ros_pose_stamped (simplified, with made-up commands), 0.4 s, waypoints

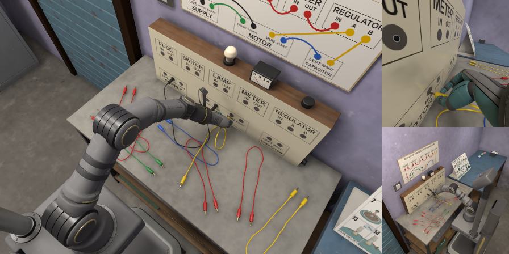R 651 -88 877, 63 2 -78, 3 -100 0, 1, tips 13 30 104, 13 49 105, 5 38 53. Base. Camera 144 -317 1739, 39 32 -86, 63 -78 0
pose: {position: {x: 0.6512, y: -0.0875, z: 0.8766}, orientation: {x: -0.943, y: -0.015, z: -0.333, w: 0.004}}
gripper: {position: 0.0012}
thumb: {thumb_x: 0.0133, thumb_y: 0.0299, thumb_z: 0.1035}
index: {index_x: 0.0133, index_y: 0.0492, index_z: 0.1047}
middle: {middle_x: 0.0054, middle_y: 0.0381, middle_z: 0.0530}
base: {forward: 0.0000, left: 0.0000, turn_left: 0.000}

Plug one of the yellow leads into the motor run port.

pose: {position: {x: 0.6527, y: -0.0871, z: 0.8755}, orientation: {x: -0.943, y: -0.016, z: -0.333, w: 0.004}}
gripper: {position: 0.0000}
thumb: {thumb_x: 0.0144, thumb_y: 0.0425, thumb_z: 0.1003}
index: {index_x: 0.0155, index_y: 0.0374, index_z: 0.1006}
middle: {middle_x: 0.0054, middle_y: 0.0382, middle_z: 0.0532}
